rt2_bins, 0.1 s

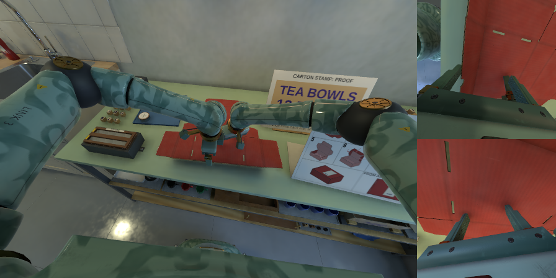R 566 -50 17, 22 10 -97, -41 91 0, 80. L 461 29 77, 15 -1 -99, 99 -3 15, 104. Base. Head 6 52. Camera 149 7 540, 62 6 -78, 10 -100 0

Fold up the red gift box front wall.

0 128 128 128 128 128 128 69 131 130 128 128 115 127 62 128 128 128 128 128
